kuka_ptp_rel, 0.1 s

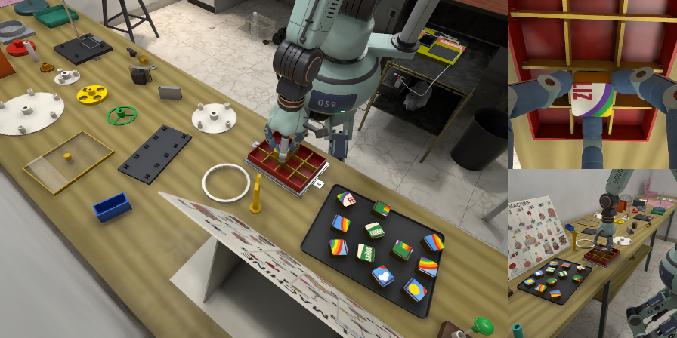R joints 24 22 128 12 21 27, 314 -157 43, 0 0 -100, 47 -88 0, 35, tips 0 -26 146, 23 12 146, -22 12 146. Torso joints 222. Base. Camera 850 -203 609, -63 -3 -78, -10 99 4

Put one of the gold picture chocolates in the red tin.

PTP_REL {A1 0.00, A2 0.14, A3 -0.05, A4 0.06, A5 -0.09, A6 -0.06}
GRIP(20.6)
SET_thumb({thumb_x 0.0, thumb_y -2.1, thumb_z 1.0})
SET_index({index_x 3.3, index_y 2.1, index_z 1.5})
SET_middle({middle_x -3.0, middle_y 1.7, middle_z 1.0})
